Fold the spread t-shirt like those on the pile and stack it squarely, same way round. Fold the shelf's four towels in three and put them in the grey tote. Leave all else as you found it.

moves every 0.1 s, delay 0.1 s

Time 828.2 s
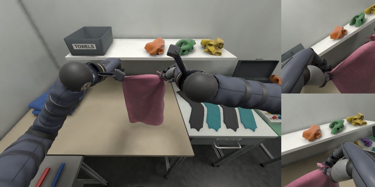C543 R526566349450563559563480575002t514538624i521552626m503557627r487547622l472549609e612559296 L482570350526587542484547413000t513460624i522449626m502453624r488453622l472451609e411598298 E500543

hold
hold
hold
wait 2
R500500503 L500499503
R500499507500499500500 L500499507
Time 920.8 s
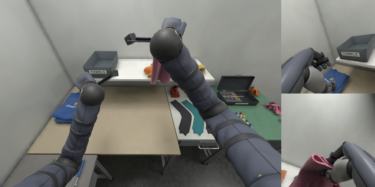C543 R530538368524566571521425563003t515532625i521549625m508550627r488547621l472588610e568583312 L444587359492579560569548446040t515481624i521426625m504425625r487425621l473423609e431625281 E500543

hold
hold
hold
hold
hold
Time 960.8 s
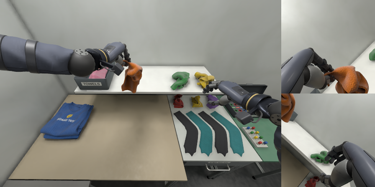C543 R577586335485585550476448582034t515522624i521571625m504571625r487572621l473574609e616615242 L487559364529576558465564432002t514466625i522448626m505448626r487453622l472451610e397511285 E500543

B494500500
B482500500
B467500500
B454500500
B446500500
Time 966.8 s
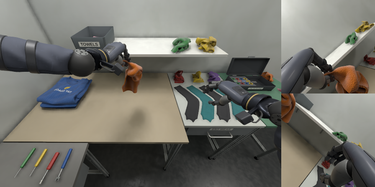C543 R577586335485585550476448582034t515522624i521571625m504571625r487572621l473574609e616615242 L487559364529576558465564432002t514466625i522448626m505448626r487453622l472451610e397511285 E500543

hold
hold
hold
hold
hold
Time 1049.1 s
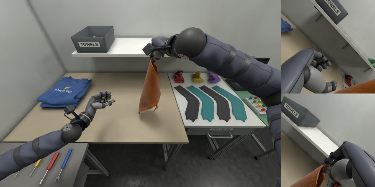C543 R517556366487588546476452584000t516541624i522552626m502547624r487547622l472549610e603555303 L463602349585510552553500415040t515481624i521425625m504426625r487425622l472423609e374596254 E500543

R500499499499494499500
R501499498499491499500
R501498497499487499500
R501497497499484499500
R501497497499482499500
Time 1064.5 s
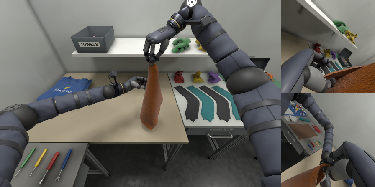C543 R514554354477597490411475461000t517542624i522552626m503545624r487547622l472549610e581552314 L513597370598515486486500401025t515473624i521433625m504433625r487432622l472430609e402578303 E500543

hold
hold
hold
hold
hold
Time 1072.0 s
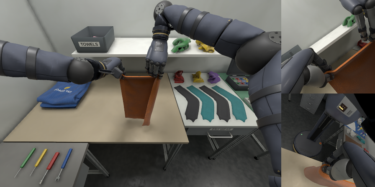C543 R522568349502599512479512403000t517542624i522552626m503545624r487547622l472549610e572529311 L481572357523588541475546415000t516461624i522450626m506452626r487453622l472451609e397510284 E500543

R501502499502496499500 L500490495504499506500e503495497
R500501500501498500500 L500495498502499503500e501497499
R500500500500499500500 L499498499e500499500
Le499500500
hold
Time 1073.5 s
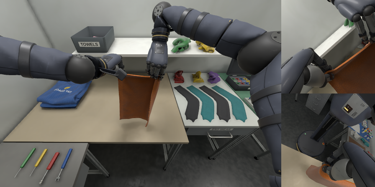C543 R523569349502599515484515402000t517542624i522552626m503545624r487547622l472549610e573529310 L481569355515588546473548417000t516461624i522450626m506452626r487453622l472451609e398507282 E500543

hold
hold
hold
hold
hold
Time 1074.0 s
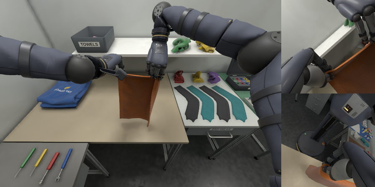C543 R523569349502599515484515402000t517542624i522552626m503545624r487547622l472549610e573529310 L481569355515588546473548417000t516461624i522450626m506452626r487453622l472451609e398507282 E500543

hold
hold
hold
hold
hold
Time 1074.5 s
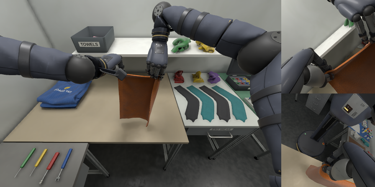C543 R523569349502599515484515402000t517542624i522552626m503545624r487547622l472549610e573529310 L481569355515588546473548417000t516461624i522450626m506452626r487453622l472451609e399507282 E500543

hold
hold
hold
hold
hold
hold
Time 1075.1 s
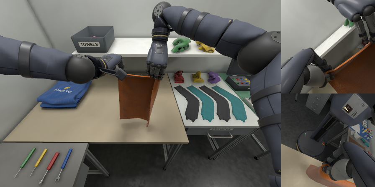C543 R523569349502599515484515402000t517542624i522552626m503545624r487547622l472549610e573529310 L481569355515588546473548417000t516461624i522450626m506452626r487453622l472451609e399507282 E500543

hold
hold
hold
hold
hold
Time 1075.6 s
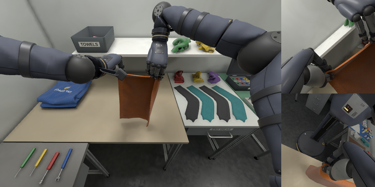C543 R523569349502599515484515402000t517542624i522552626m503545624r487547622l472549610e573529310 L481569355515588546473548417000t516461624i522450626m506452626r487453622l472451609e399507282 E500543

hold
hold
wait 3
R499500496 L499499497498500501500
R498500491 L499499492497500501500e496501496
R498500486 L498499486496499501500e492504495
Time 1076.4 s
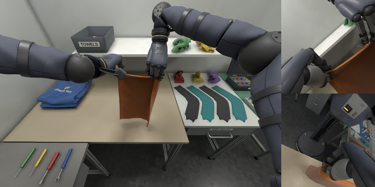C543 R522569348502599515484515402000t517542624i522552626m503545624r487547622l472549610e573528310 L481569354514589544473546416000t516461624i522450626m506452626r487453622l472451609e399507282 E500543

R496500481 L495500481494499502500e490504494
R495500477 L494499477492499503500e490502492
R494501474 L494501474491498503500e490502492
R495502473 L494501474490498503500e492503492
R495502473 L494501474490498503500
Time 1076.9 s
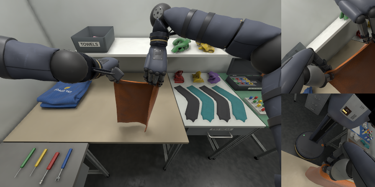C543 R520569336503599515484515402000t517542624i522552626m503545624r487547622l472549610e579527308 L478569343510594532474534410000t516461624i522450626m506452626r487453622l472451609e394508279 E500543

R494502473 L494502474490499503500
R493504472e508496496 L494504473490499503500
R493507470e508496496 L493506472491499502500
R493510469e508499497 L493509470491500502500e492504493
R493512471e506502498 L493513472490500503500e491511499
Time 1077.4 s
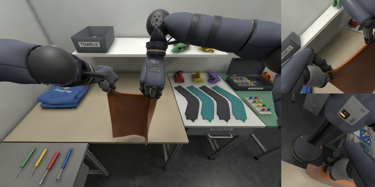C543 R516572321503599515484515402000t517542624i522552626m503545624r487547622l472549610e584526306 L474572327505599516475516405000t516460624i522450626m507452626r487453622l472451609e390507273 E500543

R494514475e505503499 L494515477490500503500
R497517482e504504500 L496516484491500503500
R499519488500500500500 L499519490491500502500
R500523493501500500500 L500524494493500502500
R500528496502500500500 L500528497495500502500t504466482
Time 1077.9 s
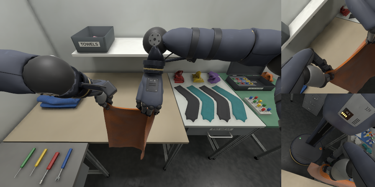C543 R513581311503599515484516402000t517542624i522552626m503545624r487547622l472549610e587527306 L471581317500600499474499403000t516460624i522450626m507452626r487453622l472451609e388510274 E500543

R500531497502500500500e502510503 L500531498495500501500
R500531498502500500500e501509503 L500531499495500501500
R500527500503500500500 L500527501496500501500
R500523503504500499500 L500523504
R500518512505500499500 L500519511499500500500
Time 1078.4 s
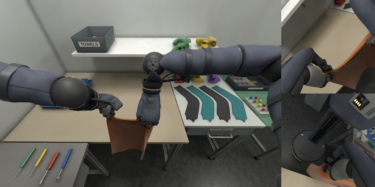C543 R513597310503598520484520403000t517542624i522552626m503545624r487547622l472549610e587533308 L471596316498600491474490404000t516460624i522450626m507452626r487453622l472451609e391515282 E500543

R500516521505500499500 L500516519
R500515528505500500500e495504503 L500515524e501518514
R501515529505500500500 L500515526e501519514
R500515526506500499500 L499515525
R500517522506500499500 L500516522
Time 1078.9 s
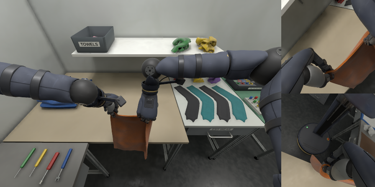C543 R514605321504596528485528405000t517542624i522552626m503545624r487547622l472549610e585536310 L472604326498599490474490404000t516460624i522450626m507452626r487453622l472451609e393523290 E500543

R500518521506500499500 L500517521
R501518521506500499500 L500518521e504517512
R501519521506500499500 L500519522e503522512
R500519521505500499500 L500520522e504520511
R500519520505500500500 L500519522
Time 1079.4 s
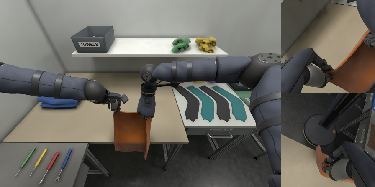C543 R514614334506592538485538409000t517542624i522552626m503545624r487547622l472549610e581541312 L472614338498599490474490404000t516460624i522450626m507452626r487453622l472451609e395531296 E500543

R500519521506500500500 L500518522
R501518521506500499500e492505503 L500518522
R500518521505500499500 L500518522
R500518521505500499500 L499518522
R500519521505500499500 L499518522
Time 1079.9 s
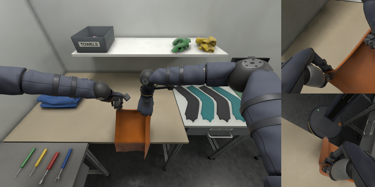C543 R514626347508588547486548413000t517542624i522552626m503545624r487547622l472549610e577545314 L472625351498599490474490404000t516460624i522450626m507452626r487453622l472451609e400538302 E500543

R501518521505500499500 L500518522
R501518522505500500500 L501517522e513510510
R500518522505500500500 L501517522e514510510
R500518521505500499500 L500517522e510516508
R500518521506500499500 L499518522e507525507
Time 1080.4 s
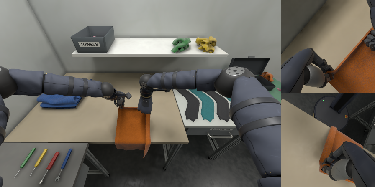C543 R514636359509583554486555418000t517542624i522552626m503545624r487547622l472549610e572552316 L472635364498599490474490404000t516460624i522450626m507452626r487453622l472451609e406545307 E500543

R500518521506500499500 L499518523
R500518522505499500500 L499518523
R501518521505500500500 L500517522
R501516520505500499500 L501516520
R500514517504500499500e488510500 L500514517
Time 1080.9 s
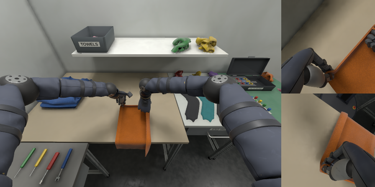C543 R514645371510578562487563423000t517542624i522552626m503545624r487547622l472549610e566560316 L472645376498599490474489404000t516460624i522450626m507452626r487453622l472451609e411555311 E500543

R500511513503500500500e491507500 L500510513
R500507508502500500500e494505500 L500506508
L500503504
L500500501
R500500500
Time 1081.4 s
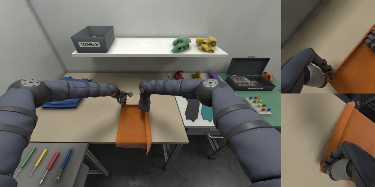C543 R515650376510576565488566425000t517542624i522552626m503545624r487547622l472549610e561564317 L473649381498599490474490404000t516460624i522450626m507452626r487453622l472451609e416560313 E500543

hold
hold
hold
hold
hold
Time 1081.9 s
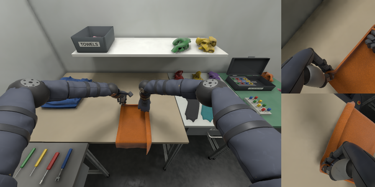C543 R514650376510575565488566425000t517542624i522552626m503545624r487547622l472549610e561564317 L473649381498599490474490404000t516460624i522450626m507452626r487453622l472451609e416560313 E500543

hold
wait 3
L500500500
R500501502501500500500 L500502502
R500504505 L500505505
R500508509502500500500 L500508508
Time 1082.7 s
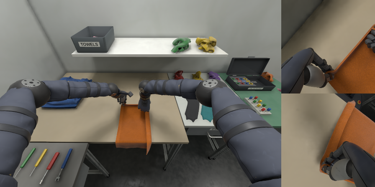C543 R514650377510575565488566426000t517542624i522552626m503545624r487547622l472549610e561564317 L473650382498599490474490404000t516460624i522450626m507452626r487453622l472451609e416560313 E500543

R500511512503500499500 L500511511
R501511513503500499500 L500512513500500501500
R501511512503500500500 L500512513
R501508510 L500509509
R500506506502500500500 L500506506
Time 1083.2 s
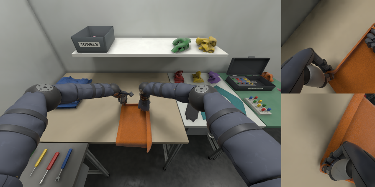C543 R515655382511572568488569429000t517542624i522552626m503545624r487547622l472549610e557570316 L473655387497599490474490404000t516460624i522450626m507452626r487453622l472451609e422566314 E500543

hold
hold
hold
hold
hold
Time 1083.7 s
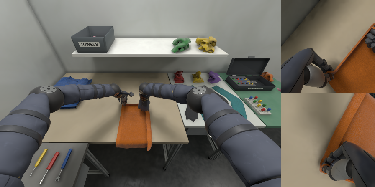C543 R515656384511571570488570430000t517542624i522552626m503545624r487547622l472549610e555571316 L473656389497599490474490404000t516460624i522450626m507452626r487453622l472451609e423568314 E500543

Rt503529484i497478489m502495497r500501500l500501500
R500500500t501515492i498489495m501503499r500507500l500505500
Rt499496499i499507500m500512501r499517502l499513501
Rt498486501i499513500m500517502r500516500l500520501
Rt498483502i499516500m501516502l501514500
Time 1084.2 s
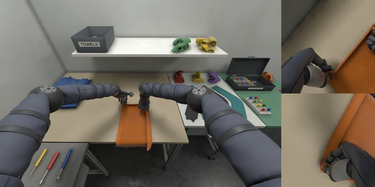C543 R515656384511571570488570430000t516543622i522557626m504550623r487558623l471557610e555571316 L473656389497599490474490404000t516460624i522450626m507452626r487453622l472451609e423568314 E500543

Rt499484502i499510498m501516502r501505499l501507499 L500500500
R500500500t500489501m501512501
Rm501510501
Rt501491501i500500499
Rt502500501i500501500m500504501r500498500l500498500
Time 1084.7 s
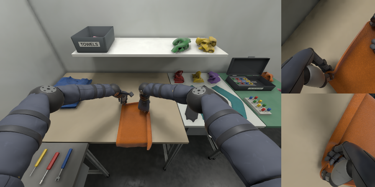C543 R515657384511571570488570430024t514529623i521570625m505566624r488566622l472568610e555571316 L473657389497599490474490404000t516460624i522450626m507452626r487453622l472451609e423568314 E500543

Rt502512497i499495499m500498500
Rt504523493i499489498m500495499
Rt504529488i499484496m500492498
Rt503518492i499488497m500495499
Rt501505498i500492498r500498500l500498500
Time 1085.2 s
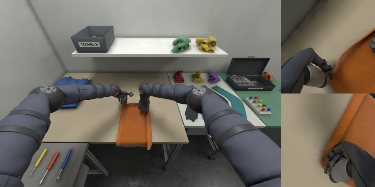C543 R515657384511571570488570430000t517550618i521563624m504560622r488564622l472566610e555571316 L473657389497599490474490404000t516460624i522450626m507452626r487453622l472451609e423568314 E500543

Rt500498501i500496499m500500501
Rt499494504i500498500m500502502r500497500l500497500
R503500500t499492504i499499500
R506500500500501500500t499492504i500500501r500498500
R511499500t500494503r500498500l500498500
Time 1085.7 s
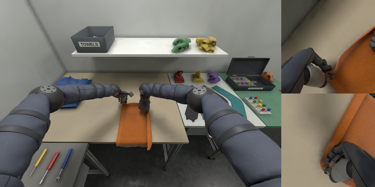C543 R516657384511571570488570430004t516543621i521563624m504561624r488561622l472563610e555571316 L473657389497599490474490404000t516460624i522450626m507452626r487453622l472451609e424568314 E500543

R515499499500502500500t500495502i500501501
R519498499500503500500
R520498499500503500500r500499500l500499500e515493501
R521496499499503500500m500500501e515493501
R521495499498504500500t500491501i500501500m500503501r500506500l500507500e513494501
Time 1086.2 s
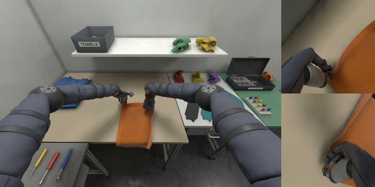C543 R525656384514571569485570431010t515538624i521564625m504561624r488559622l472561610e562569316 L473657389497599490474490404000t516460624i522450626m507452626r487453622l472451609e423568314 E500543

R521494498497505501500m500504501r500507500
R521492497497506501500
R517491496496506501500
R513491496496506501500
R510491496496506501500
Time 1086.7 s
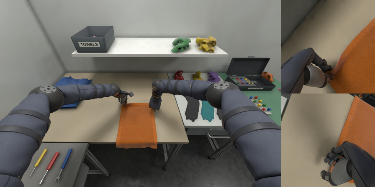C543 R535652382519575563477566428021t515529624i521565625m504565626r488565622l472568610e571566315 L473656389497599490474490404000t516460624i522450626m507452626r487453622l472451609e423568314 E500543

R508491497496506501500
R507490497497506502500
R507490497496506502500
R506490496496506501500
R505490496496506501500
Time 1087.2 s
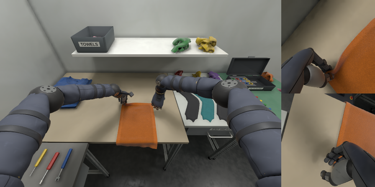C543 R540647380524580555467560427021t515529625i521565625m504565626r488565622l472568610e575564315 L473656389497599490474490404000t516460624i522450626m507452626r487453622l472451609e423568314 E500543

R504489496496506502500
R504489497496506502500
R503490497497506501500
R501491497498505501500
R500493497498503501500
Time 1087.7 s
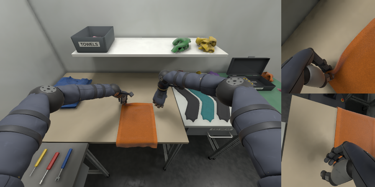C543 R542642378527584547457554428021t515529625i521565625m504565626r488565622l472568610e577561315 L473656389497599490474490404000t516460624i522450626m507452626r487453622l472451609e423568314 E500543

R500496498498502501500
hold
hold
R500500500
hold
